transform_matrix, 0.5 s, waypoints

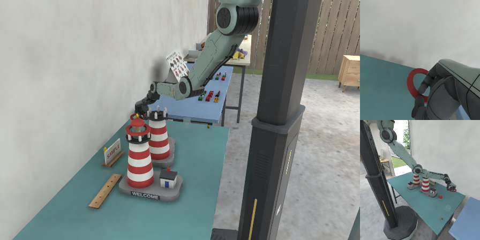R 742 -222 72, 0 0 -100, 99 -15 0, 1, tips 22 41 129, 24 67 131, 8 54 76, -14 51 68. Base. Camera -344 964 810, 51 -75 -42, -82 -57 1
matrix: 0.147 0.989 0.003 0.742 0.989 -0.147 -0.001 -0.222 -0.001 0.003 -1.000 0.072; gripper: 0.001; thumb: 0.022 0.041 0.129; index: 0.024 0.067 0.131; middle: 0.008 0.054 0.076; ring: -0.014 0.051 0.068
base: 0.000 0.000 0.000

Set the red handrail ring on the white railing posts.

matrix: 0.147 0.989 0.003 0.742 0.989 -0.147 -0.001 -0.222 -0.001 0.003 -1.000 0.099; gripper: 0.000; thumb: 0.023 0.043 0.128; index: 0.025 0.064 0.129; middle: 0.008 0.053 0.078; ring: -0.014 0.050 0.070
